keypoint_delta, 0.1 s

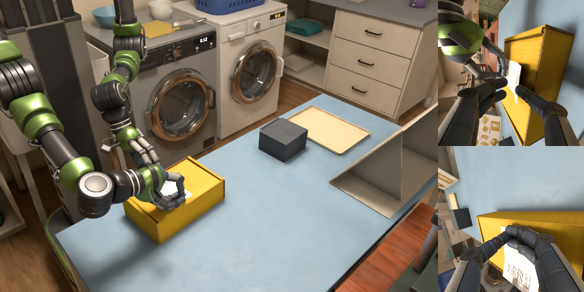R -107 651 668, 51 77 39, -56 64 -52, 0, tips 0 -8 144, 12 0 144, -12 -1 144. L -184 631 747, 62 42 -67, -28 91 31, 13, tips 0 16 145, 12 -14 146, -12 -14 146. Base. Camera 737, 0 59 80, 100 1 0

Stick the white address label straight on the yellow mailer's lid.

R499508500500499503500499503t500501499i500507502m500507502 L500500501500496499498504501t500498499i500500500m500501500 B500500500
